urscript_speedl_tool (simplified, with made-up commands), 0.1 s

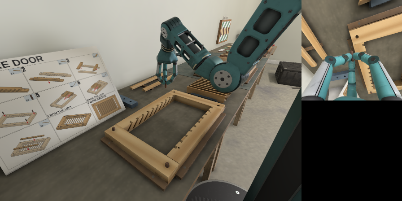R 67 262 670, -3 100 -1, 5 -1 -100, 4, tips 0 -8 152, 10 6 152, -10 6 151. Base. Camera 357, -1 48 88, 100 2 0

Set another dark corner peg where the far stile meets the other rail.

speedl(in_tool([0.076, 0.004, 0.020, 0.02, -0.01, -0.08]), a=5)
rq_move(255)
set_thumb([0.000, 0.000, 0.000])
set_index([0.000, 0.000, 0.000])
set_middle([0.000, 0.000, 0.000])
set_base([0.000, 0.000, 0.00])
